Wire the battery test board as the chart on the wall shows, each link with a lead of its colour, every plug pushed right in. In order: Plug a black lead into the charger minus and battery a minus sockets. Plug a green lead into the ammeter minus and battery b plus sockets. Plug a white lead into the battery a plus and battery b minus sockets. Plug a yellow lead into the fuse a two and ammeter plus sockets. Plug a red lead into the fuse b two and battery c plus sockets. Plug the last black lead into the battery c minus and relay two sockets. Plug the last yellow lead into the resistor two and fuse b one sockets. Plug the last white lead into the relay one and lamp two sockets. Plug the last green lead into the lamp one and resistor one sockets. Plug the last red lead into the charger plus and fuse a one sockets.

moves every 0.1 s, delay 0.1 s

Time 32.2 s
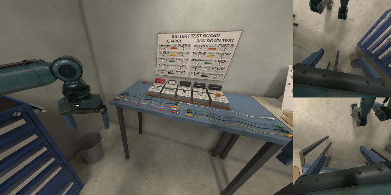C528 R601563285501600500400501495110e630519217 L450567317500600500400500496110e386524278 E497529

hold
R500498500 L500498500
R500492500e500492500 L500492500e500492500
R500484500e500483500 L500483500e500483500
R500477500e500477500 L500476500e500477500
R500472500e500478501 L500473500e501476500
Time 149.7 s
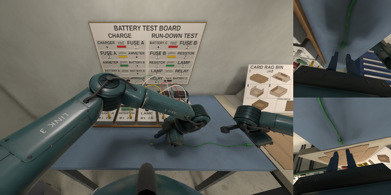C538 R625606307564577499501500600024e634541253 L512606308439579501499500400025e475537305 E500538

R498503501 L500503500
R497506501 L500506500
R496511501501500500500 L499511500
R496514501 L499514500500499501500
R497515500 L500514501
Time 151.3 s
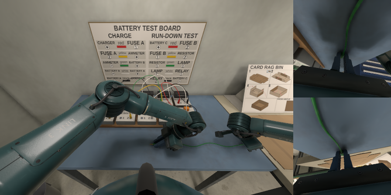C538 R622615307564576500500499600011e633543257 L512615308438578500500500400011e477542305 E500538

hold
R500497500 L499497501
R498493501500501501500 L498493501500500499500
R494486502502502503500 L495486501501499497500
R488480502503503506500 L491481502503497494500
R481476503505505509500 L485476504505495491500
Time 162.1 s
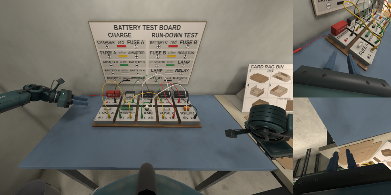C538 R613594292560580500504497600025e636540243 L414594365571558541550500414034e375543269 E500538

R500504500499498497500 L519513517500502500500
R500502500499499498500 L512509510e509503513
L505504504e504499507
R500500500
hold
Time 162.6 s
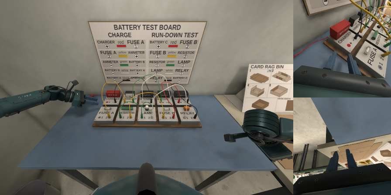C538 R614595291564577500500500600025e636540245 L423601373572558539548500412034e381546279 E500538

L500500500
hold
B502504500
B506511499
B511518499
B516525499
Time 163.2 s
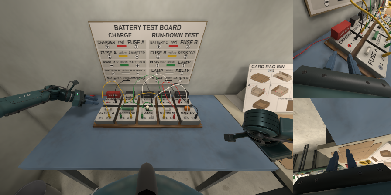C538 R613595291564577500500500600025e635540246 L423600373572558539548500412034e381546280 E500538

B518529499
B520532498
B520533498
B520533498
B518531499
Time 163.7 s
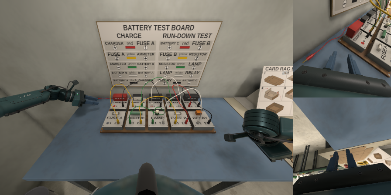C538 R613595291564577500500500600025e636540246 L423600373572558539548500412034e381546279 E500538

B515525499
B512519499
B508512499
hold
hold
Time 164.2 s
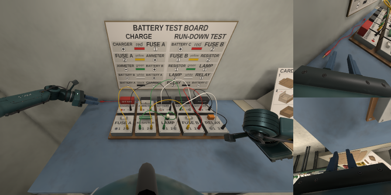C538 R614595291564577499501500600025e636540245 L423600373572558539548500412034e382546279 E500538

hold
hold
hold
hold
R500500500
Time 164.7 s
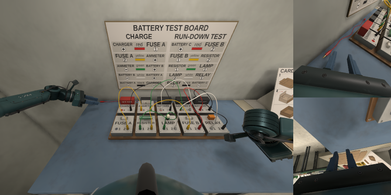C538 R614595291564577500500500600025e636540246 L423600373572558539548500412034e381546279 E500538

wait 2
L500503505
L499506510500499500497
L498511518
L497513524500498500500
L498516525500498500500
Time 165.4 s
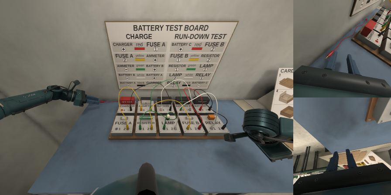C538 R613595291564577500500500600025e636540246 L422603377572557540549500413031e385548283 E500538

L498516522
L498515514
L499514508
L499510503
L500507501500499500500
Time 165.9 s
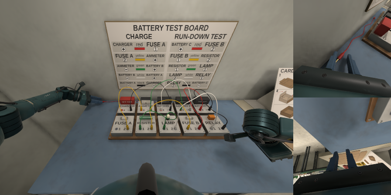C538 R613595291564577500500500600025e636540246 L422610386571557541550500413031e397556293 E500538

hold
L500501500500500500469
L501501499
L502501497
L503501495
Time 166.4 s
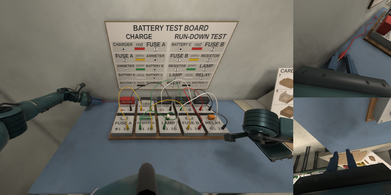C538 R613595291564577500500500600025e636540246 L421612387571557542551500414019e397557294 E500538

L503501496
hold
hold
L500501499
hold
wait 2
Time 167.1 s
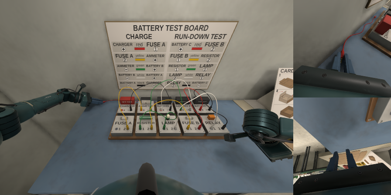C538 R613595291564577500500500600025e636540246 L422612385571557541550500414011e395556292 E500538

L500498498
L500494496500499501500
L500488494500498501500
L500482491500497501500
L500475489499495501500
L500469485498493502500
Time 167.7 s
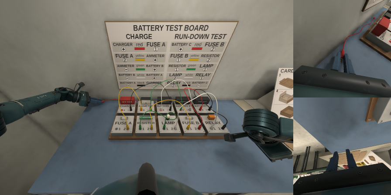C538 R613595291564577500501500600025e636540246 L422608383569558543553500415011e389552288 E500538

Re500501500 L500463482498490503500e475465472
L500458481498489503500
L501453481497488503500
L501451481497489503500
L500449482497490503500
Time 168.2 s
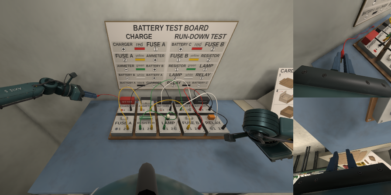C538 R614595291564577499501500600025e636540246 L422588373557563552567500426011e377535273 E500538

L499448484497492502500
L499445485497494502500
L498445486498496501500
L498445487499498501500
L498445487499500501500
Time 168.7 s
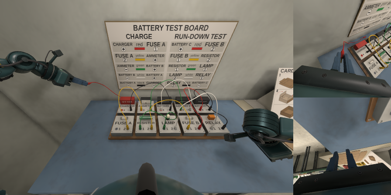C538 R613595291564577500501500600025e636540246 L421560364547568556576500436011e373524261 E500538

L499444488498500501500
L498444488
L499446485499501501500
L499448482499502501500e505481496
L501452477498502502500
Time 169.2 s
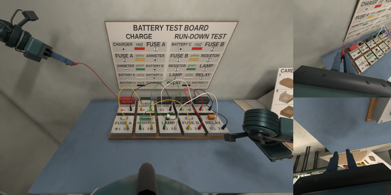C538 R613595291564577500501500600025e636540246 L421531357546570555576500435011e374517258 E500538

L503456473498503502500
L504462467497504502500
L505466462497506503500
L506470456497507504500
L509473451496508504500
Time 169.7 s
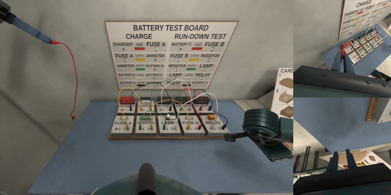C538 R614595291564577500501500600025e636540246 L422508341546574549572501431011e376510255 E500538

L511477451496508504500
L514479452496509504500e500497496
L519483455496510504500e502496501
L525486459496510503500
L533489463496510503500
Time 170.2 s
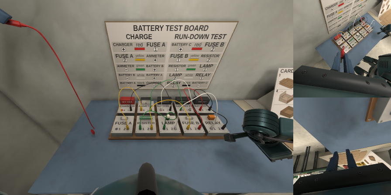C538 R614595291564577500501500600025e636540246 L429496315547580537560501420011e376508251 E500538

L538491468497511504500
L545495473498511504500
L550497478498511503500
L554499483498510502500
L555500487499509501500
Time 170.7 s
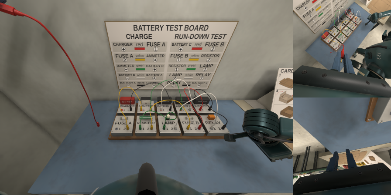C538 R614595291564577500501500600025e636540246 L450493299547585524544501410011e381500254 E500538

L556501490499508501500
L557502492499507501500
L557502496500505500500
L557501498500504499500
L558501499500504499500e537478515
